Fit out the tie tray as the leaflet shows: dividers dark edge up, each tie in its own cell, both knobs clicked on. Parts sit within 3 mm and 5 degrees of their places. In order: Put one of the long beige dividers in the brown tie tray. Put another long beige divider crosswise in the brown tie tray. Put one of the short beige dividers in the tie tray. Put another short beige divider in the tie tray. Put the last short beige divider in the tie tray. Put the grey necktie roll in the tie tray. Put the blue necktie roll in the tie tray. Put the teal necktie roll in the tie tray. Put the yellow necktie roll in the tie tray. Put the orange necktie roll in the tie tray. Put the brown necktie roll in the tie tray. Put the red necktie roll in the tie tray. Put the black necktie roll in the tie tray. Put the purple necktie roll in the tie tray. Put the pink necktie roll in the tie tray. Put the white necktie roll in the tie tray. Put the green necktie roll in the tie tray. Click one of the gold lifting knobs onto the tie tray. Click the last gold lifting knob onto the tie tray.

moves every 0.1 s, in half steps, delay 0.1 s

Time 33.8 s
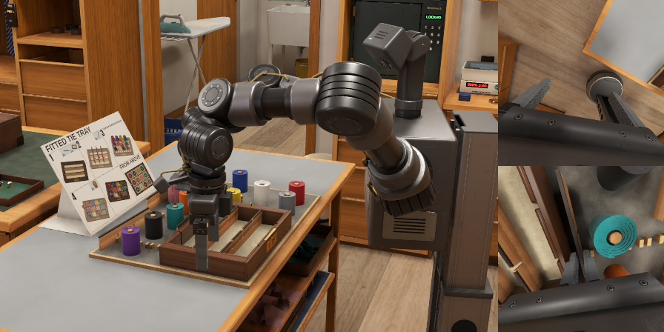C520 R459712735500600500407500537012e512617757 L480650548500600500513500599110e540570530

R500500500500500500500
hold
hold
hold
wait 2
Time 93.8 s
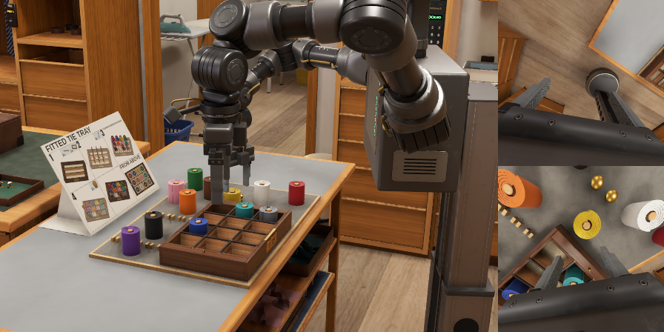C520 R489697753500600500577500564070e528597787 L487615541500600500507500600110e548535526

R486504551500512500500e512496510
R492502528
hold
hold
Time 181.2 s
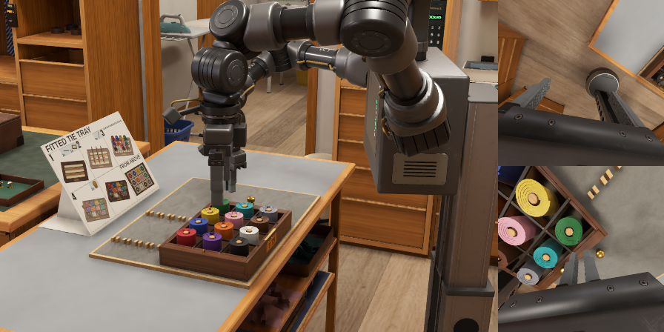C520 R485696744500600500442500581013e523596781 L487615540500600500507500600110e548536526

R507522529
R513540553
R518550570
R517544566
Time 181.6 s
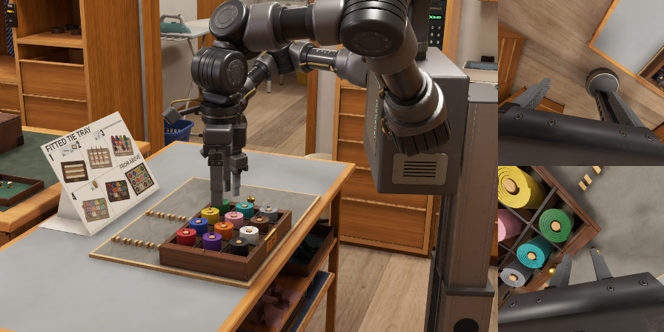C520 R487701751500600500442500581041e525599784 L487615540500600500507500600110e548536526

R512532547
R506516523
hold
hold
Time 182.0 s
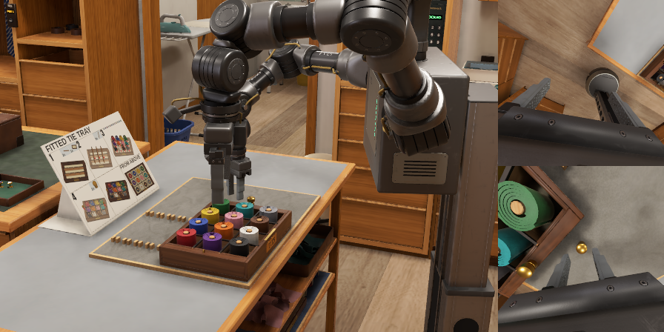C520 R489707760500600500442500581042e530602788 L487615541500600500507500600110e548536526

hold
hold
hold
hold
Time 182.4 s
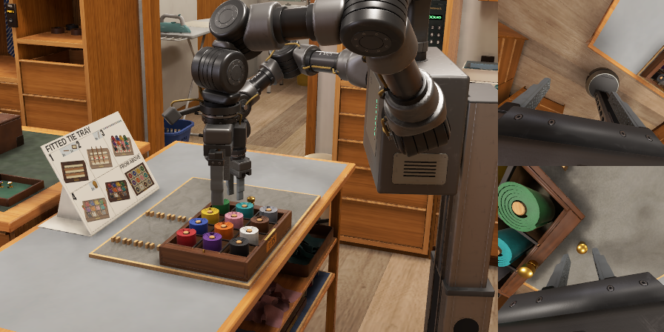C520 R489707759500600500442500581042e530602788 L487615540500600500507500600110e548536526

R498510502
R499522504
R499538504
R501546504
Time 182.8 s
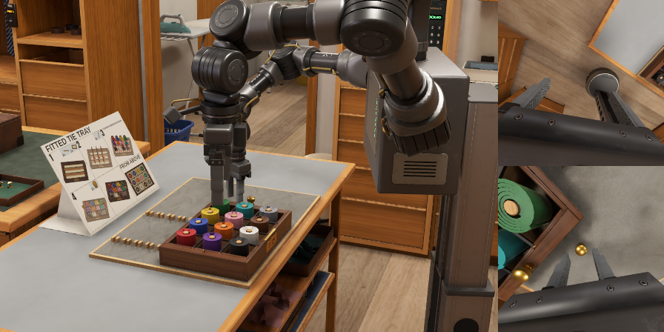C520 R489710760500600500441500581042e530604788 L487615540500600500507500600110e548536526

R500544502
R500532502
R500516498
R502506500
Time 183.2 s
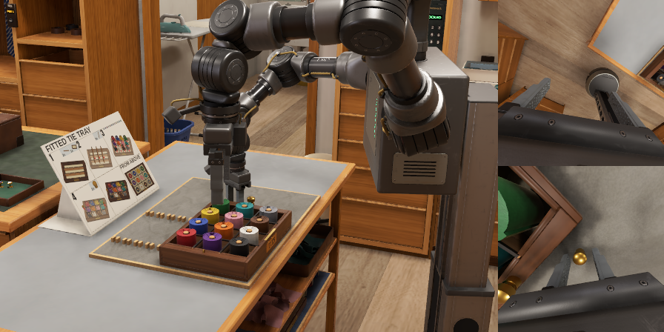C520 R489718760500600500442500581042e529609786 L487615541500600500507500600110e548536526

hold
R500500500500500500471
hold
hold
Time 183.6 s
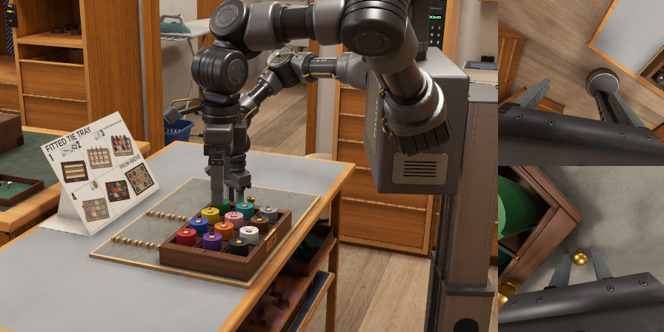C520 R489718760500600500441500581030e529610786 L487615540500600500507500600110e548536526

hold
hold
hold
R500478500
R500452498
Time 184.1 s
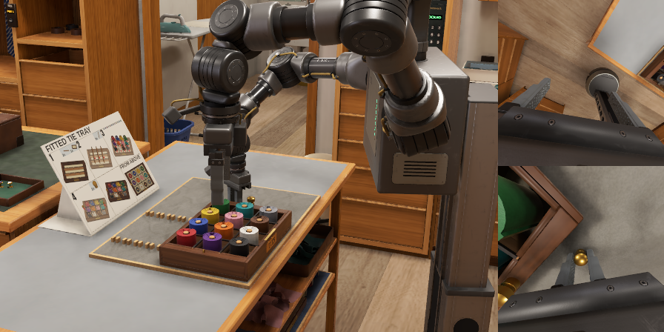C520 R489718760500600500441500581022e528610786 L487615541500600500507500600110e548536526

R496418489e508444511
R496402474e499438504
R491404445e484442489
R486426417
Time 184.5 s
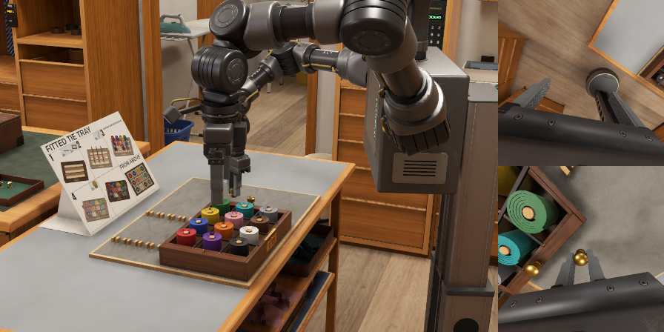C520 R488702757499600500442500581022e530600788 L487615541500600500507500600110e548536526

R478454394
R476480384
R477494378
R478496380
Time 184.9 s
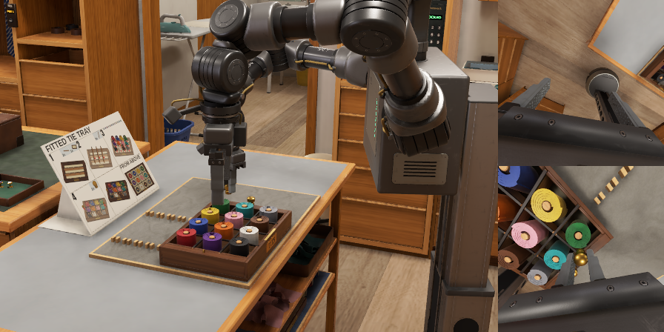C520 R484693736500600500441500581022e520595778 L487615540500600500506500600110e548536526

R477496378e441500413
R478496380e445500404
R478496380e451502401
R478498380e457506400
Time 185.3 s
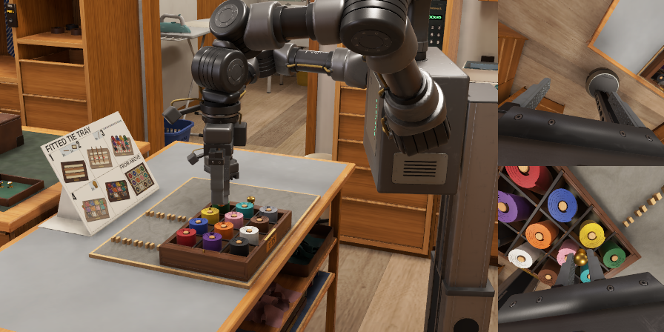C520 R480693711500600500442500581022e508596760 L487615541500600500507500600110e548536526

R478498380
R478496380
R478496382
R478498382
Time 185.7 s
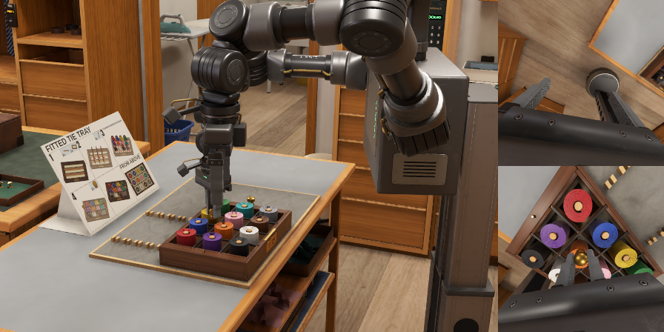C520 R475692687501600500441500581022e501597739 L487615540500600500507500600110e548536527

R479502386
R480508394
R485522425
R492534463
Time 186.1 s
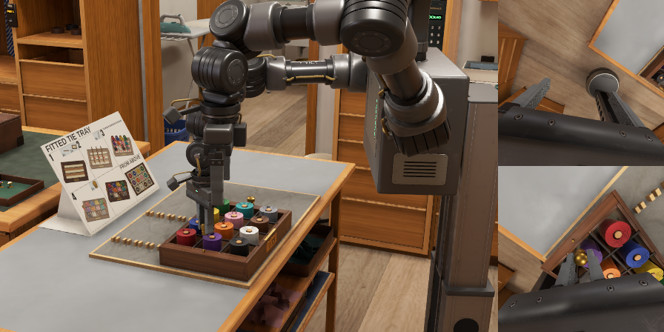C520 R471694664501600500441500581022e498600715 L487615540500600500507500600110e548536527

R498526490
hold
R501500504
hold
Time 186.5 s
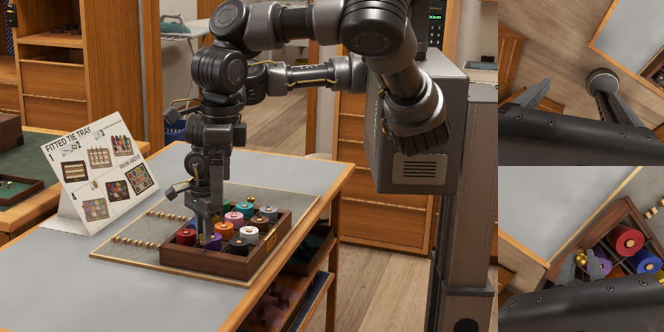C520 R470698662500600500442500581022e499604709 L487615541500600500507500600110e548536526

hold
hold
hold
hold
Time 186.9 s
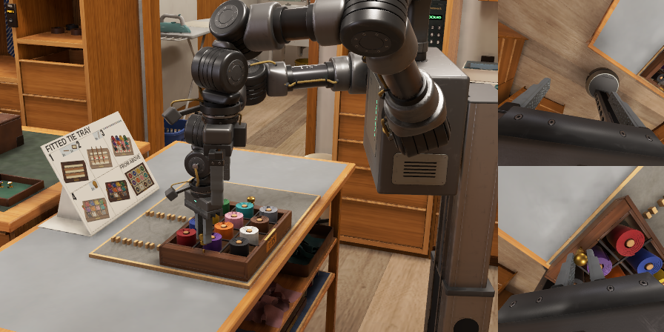C520 R471698661500600500441500581022e499604709 L487615540500600500507500600110e548536526

hold
hold
R500506500
R500514500
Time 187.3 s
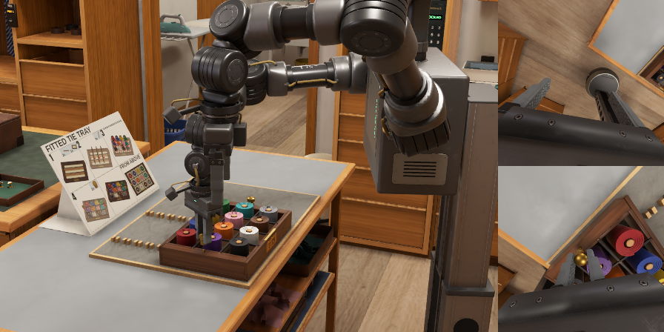C520 R471698662500600500441500581022e499604709 L487615541500600500507500600110e548536526

R500518500
R500516500
R500514500
R500512500
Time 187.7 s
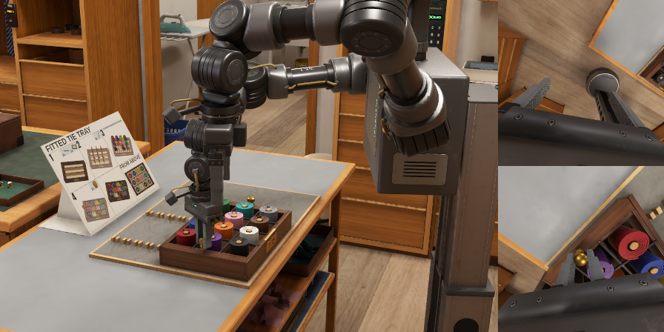C520 R470701662500600500441500581022e499606709 L487615540500600500507500600110e548536526

hold
hold
hold
R500504502
R500508500
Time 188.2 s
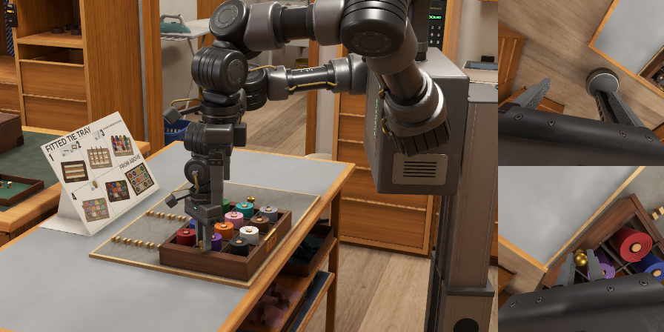C520 R470703662500600500441500581022e499607708 L487615540500600500507500600110e548536526

R500510500
R500510502
R500512502
R500514502
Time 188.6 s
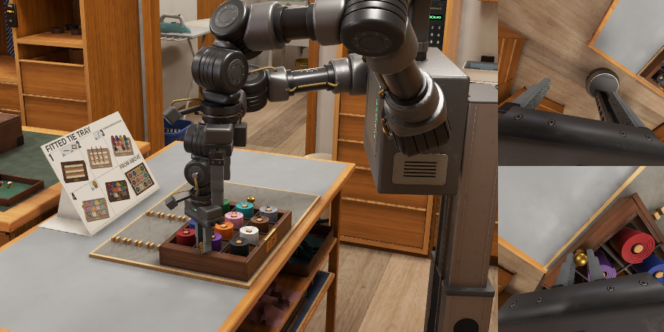C520 R470704661500600500442500581022e499608708 L487615540500600500507500600110e548536526

hold
R500516502
hold
hold
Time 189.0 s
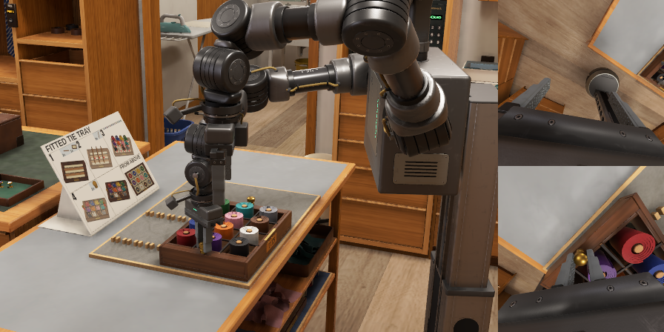C520 R471704661500600500442500581023e499608708 L487615540500600500507500600110e548536526

R498508502
R498504502
R500498502
R500494502
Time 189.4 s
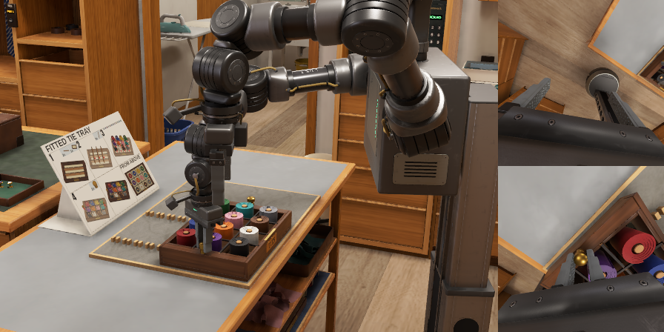C520 R471704661500600500442500581022e499608708 L487615540500600500507500600110e548536526

hold
hold
hold
R502498502
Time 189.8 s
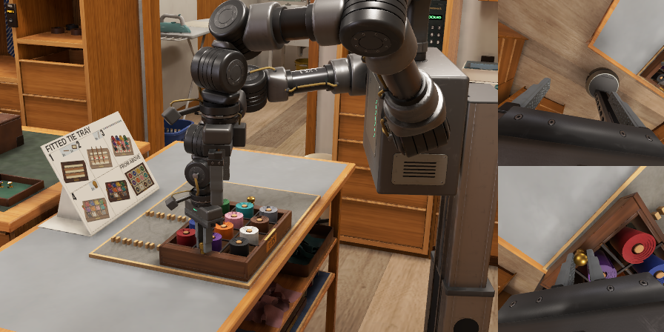C520 R471704661500600500441500581022e499608708 L487615540500600500507500600110e548536527

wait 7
R500500502500500500511
hold
hold
hold
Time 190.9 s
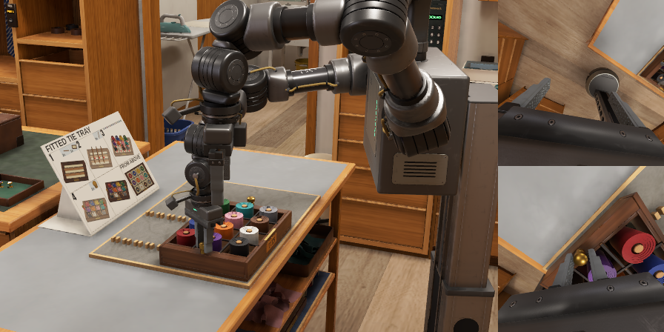C520 R471704662500600500442500581033e499608708 L487615540500600500507500600110e548536526

hold
hold
hold
R500478500
R500454500
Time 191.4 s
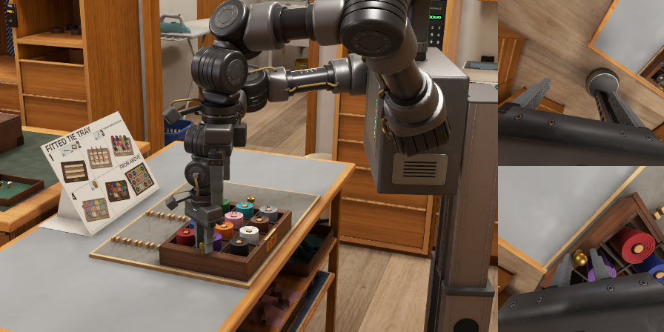C520 R471704662500600500442500581033e499608708 L487615540500600500507500600110e548536526

R503422495
R510406484500500500540e500422498
R522404464500500500540e503418481
R535412443500500500540e508422464
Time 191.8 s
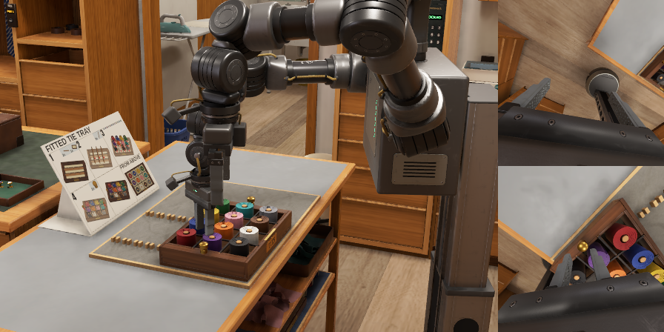C520 R471688660499600500442500581042e499598710 L487615541500600500507500600110e548536527

R541424432500500498540e512434451
R543432428500500498540e515444445
R535448441500500500532
R524464460500500500500
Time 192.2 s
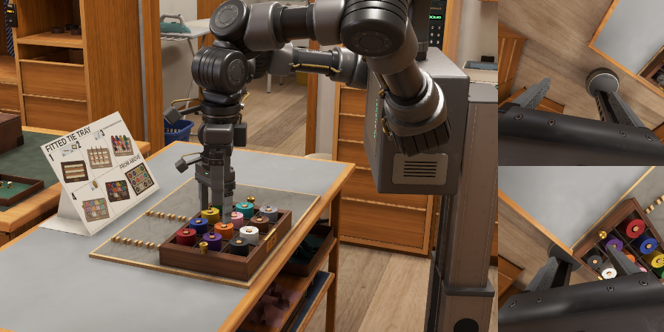C520 R480673646500600500442500581100e501584701 L487615540500600500506500600110e548536526

R511482482
R503494495
hold
R500500500
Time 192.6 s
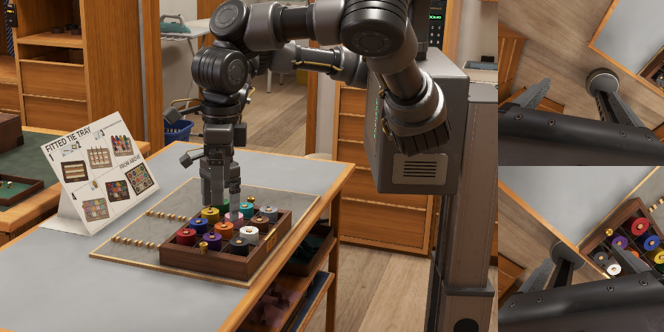C520 R482670642500600500442500581110e502581697 L487615540500600500507500600110e548536526

hold
hold
hold
hold
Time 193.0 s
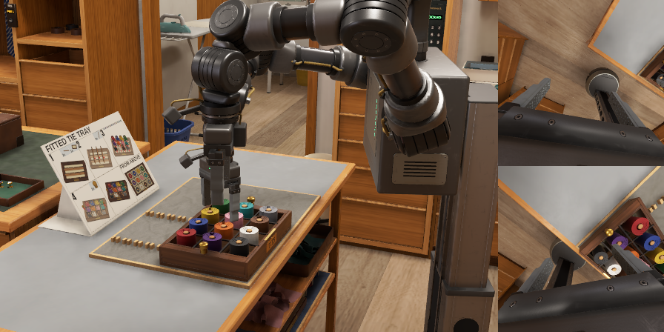C520 R482670642500600500442500581110e502581697 L487615540500600500507500600110e548536526

hold
hold
hold
hold
